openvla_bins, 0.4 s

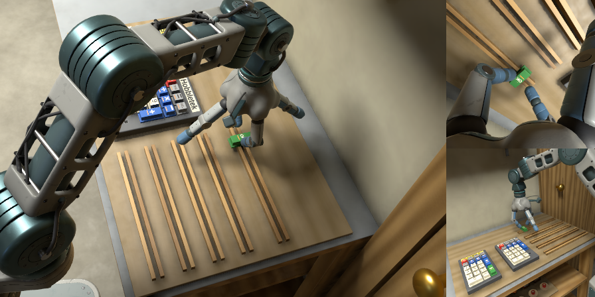R 38 -36 1018, -10 57 81, -33 -79 51, 29, tips 0 -24 157, 124 0 138, 0 24 158, -124 0 138. Camera 865, 10 -57 -82

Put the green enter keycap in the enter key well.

129 128 129 128 128 128 48 128 128 128 128 128 128 128 128 128 128 128 128
